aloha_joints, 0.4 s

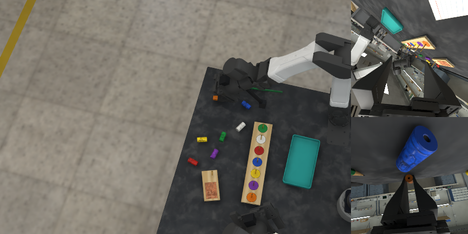R joints -3 7 133 -5 87 -3, 457 -312 13, 70 2 -71, -3 100 0, 15. L joints 17 -12 132 31 35 -25, 271 98 110, 2 -87 -50, 85 28 -45, 75. Camera 342 571 1801, 13 -40 -91, -98 -17 -7
[0.303, -0.212, 2.307, 0.541, 0.606, -0.429, 1.00, -0.047, 0.126, 2.319, -0.084, 1.516, -0.058, 0.20]

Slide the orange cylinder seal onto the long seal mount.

[0.303, -0.212, 2.307, 0.541, 0.606, -0.429, 1.00, -0.048, 0.126, 2.274, 0.007, 1.515, -0.044, 0.06]
